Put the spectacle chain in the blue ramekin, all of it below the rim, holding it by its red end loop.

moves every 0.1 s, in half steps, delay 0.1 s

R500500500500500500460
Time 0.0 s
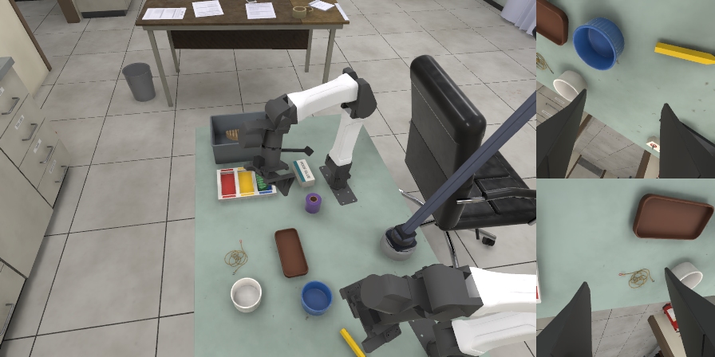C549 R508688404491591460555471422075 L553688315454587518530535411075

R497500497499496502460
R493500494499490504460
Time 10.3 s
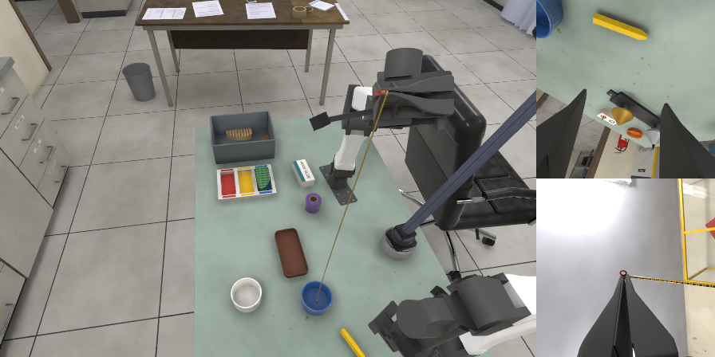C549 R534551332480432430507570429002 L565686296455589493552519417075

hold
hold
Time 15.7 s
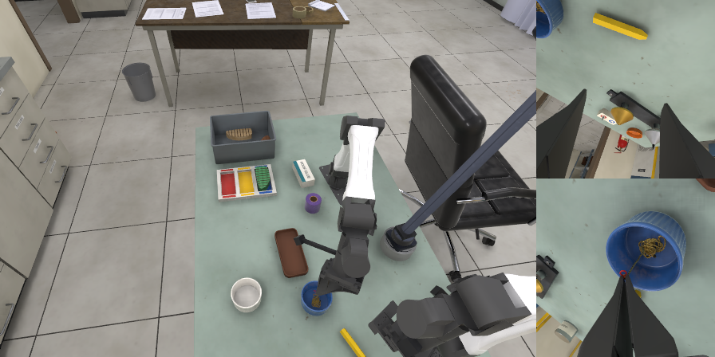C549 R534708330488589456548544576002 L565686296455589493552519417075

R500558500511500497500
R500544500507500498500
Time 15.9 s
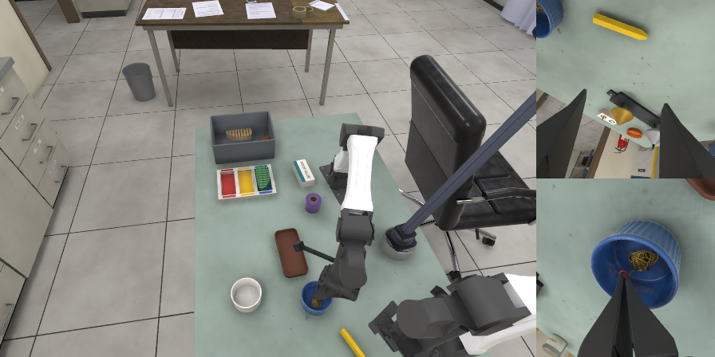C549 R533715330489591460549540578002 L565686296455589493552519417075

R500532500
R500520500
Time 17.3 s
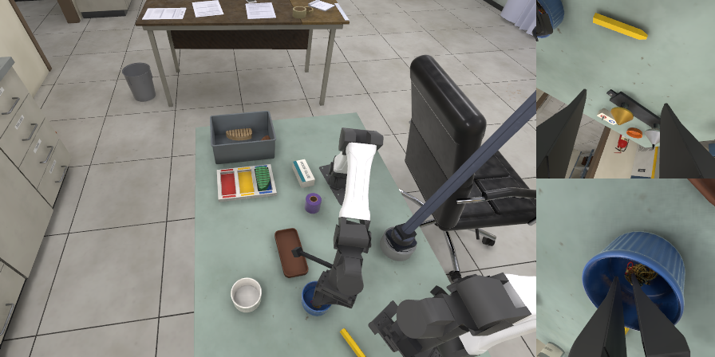C549 R533719329488591461549540578013 L565686296455589493552519417075

R505492512
R506476516
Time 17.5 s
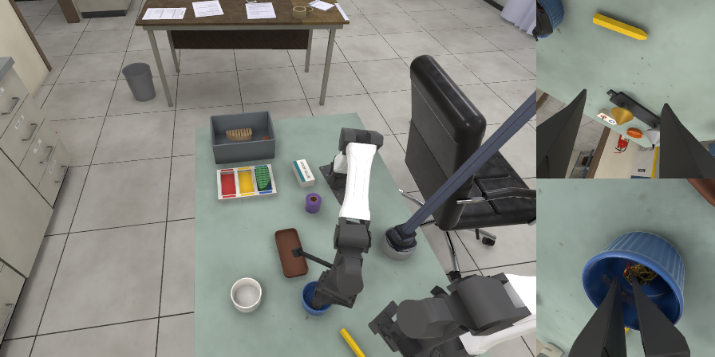C549 R533719329488591461549539578013 L565686296455589493552519417075

R507460512
R505448512
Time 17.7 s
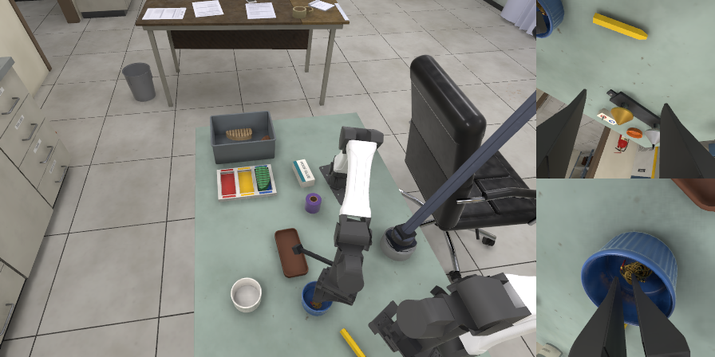C549 R534717331489592462549538579013 L565686296455589493552519417075

R506448510
R504464507
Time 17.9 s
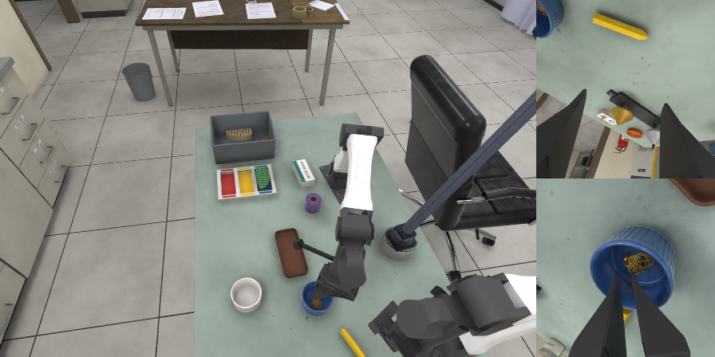C549 R534712332489592462549538579013 L565686296455589493552519417075

hold
hold
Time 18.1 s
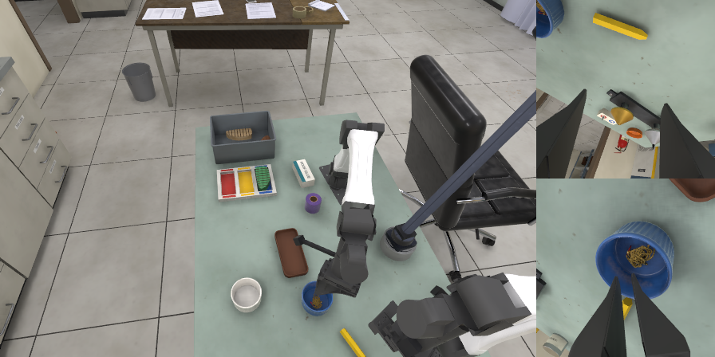C549 R534709332489592463549538579013 L565686296455589493552519417075

hold
hold
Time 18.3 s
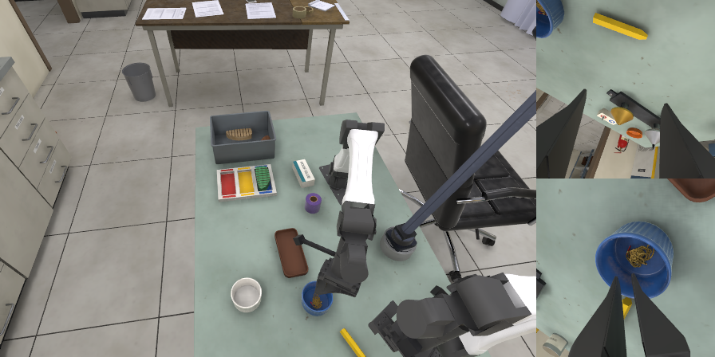C549 R534709332489592463549538579013 L565686296455589493552519417075

R503476511500500500540
R507452525500500500540
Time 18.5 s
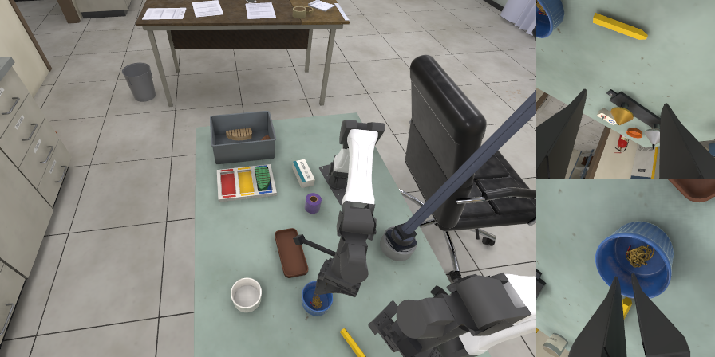C549 R534708333489592463549538579013 L565686296455589493552519417075

R516440552501500498540
R522440575501500498538
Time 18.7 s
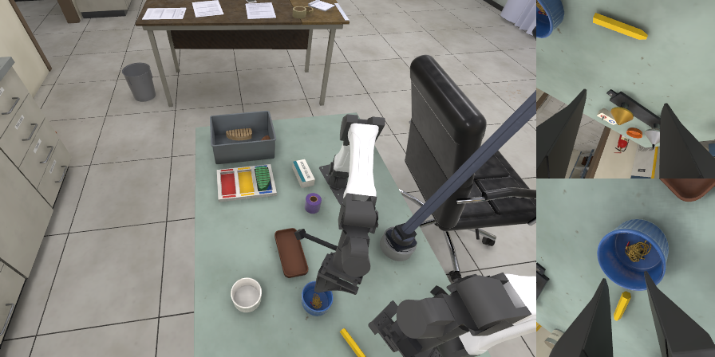C549 R535703335489592462549538579048 L565686296455589493552519417075

R524450584
R523462581
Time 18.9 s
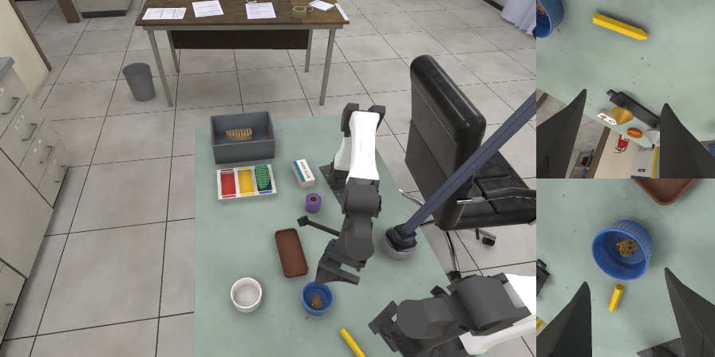C549 R537697343490592463549537579075 L565686296455589493552519417075

R519478564
R513488543
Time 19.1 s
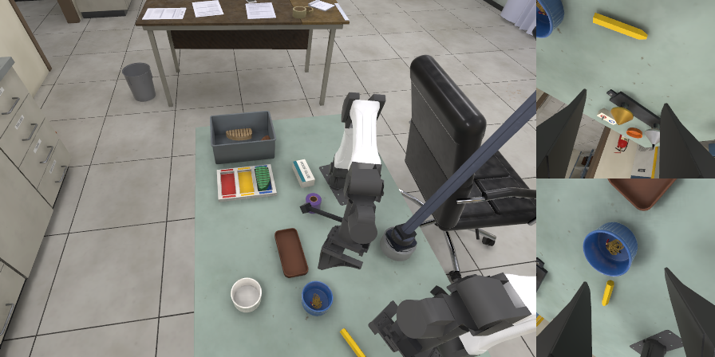C549 R539694350490592463549537579075 L565686296455589493552519417075

R507494521
hold
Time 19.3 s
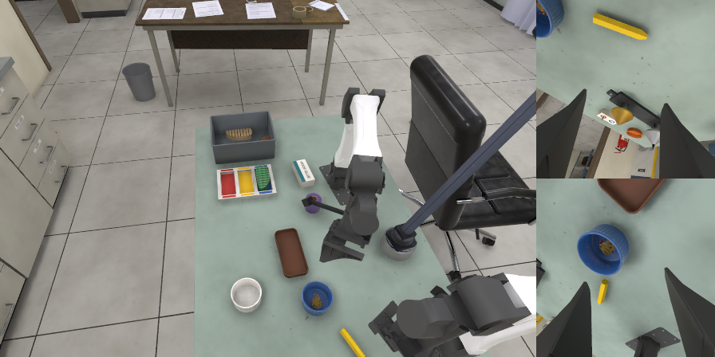C549 R540693353490592463549537579075 L565686296455589493552519417075

hold
R499500504
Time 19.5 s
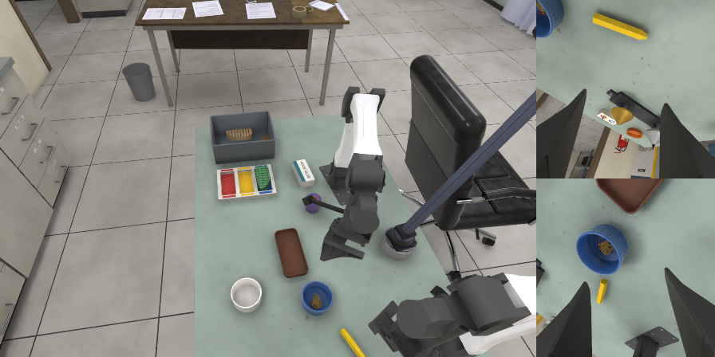C549 R540693354490592463549537579075 L565686296455589493552519417075

hold
hold
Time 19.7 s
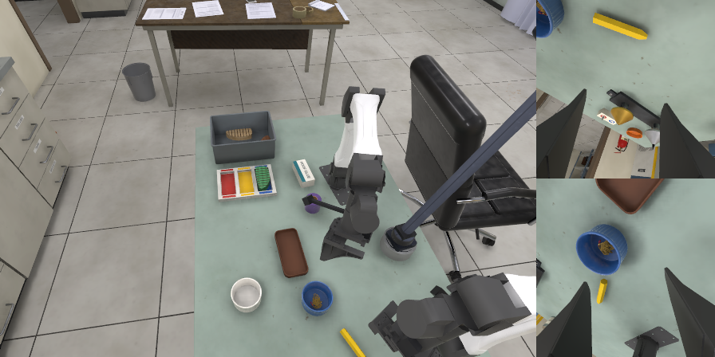C549 R540693354490592463549537579075 L565686296455589493552519417075

hold
hold
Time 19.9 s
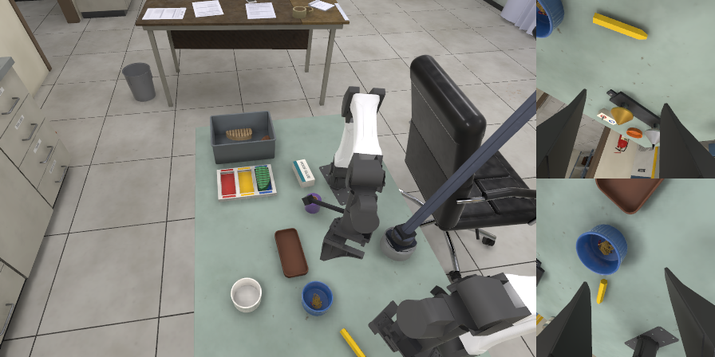C549 R540693354490592463549537579075 L565686296455589493552519417075

hold
hold
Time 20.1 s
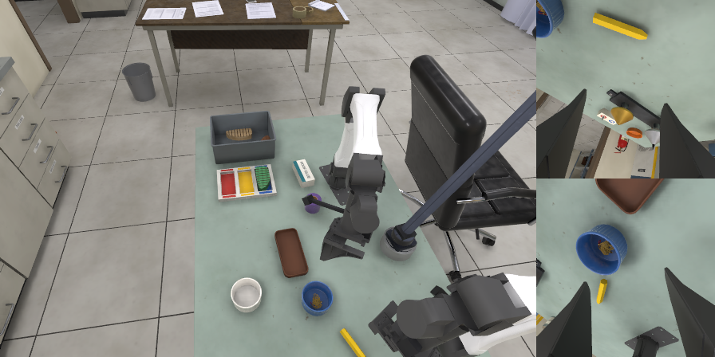C549 R540693354490592463549537579075 L565686296455589493552519417075

hold
hold
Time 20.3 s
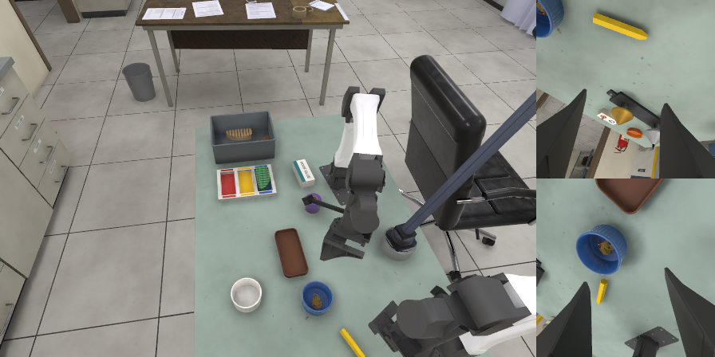C549 R540693354490592463549537579075 L565686296455589493552519417075

hold
hold
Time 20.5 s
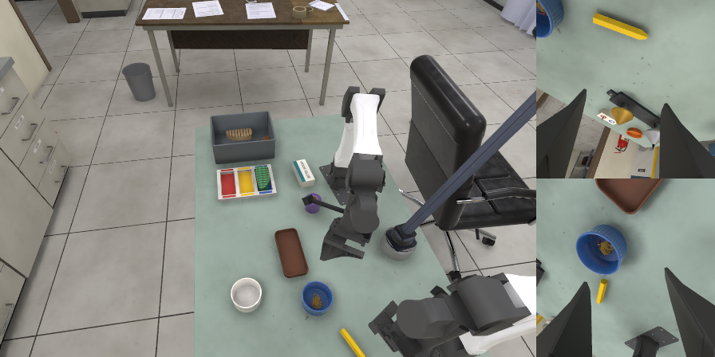C549 R540693354490592463549537579075 L565686296455589493552519417075

hold
hold
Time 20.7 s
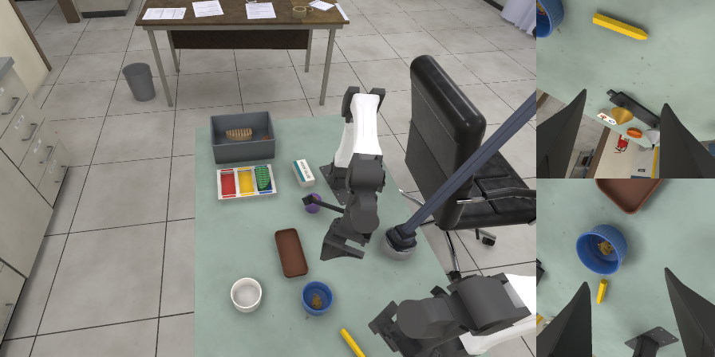C549 R540693354490592463549537579075 L565686296455589493552519417075

hold
hold
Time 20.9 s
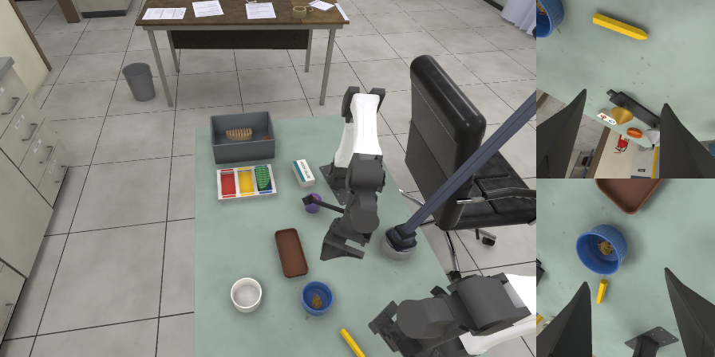C549 R540693354490592463549537579075 L565686296455589493552519417075

hold
hold
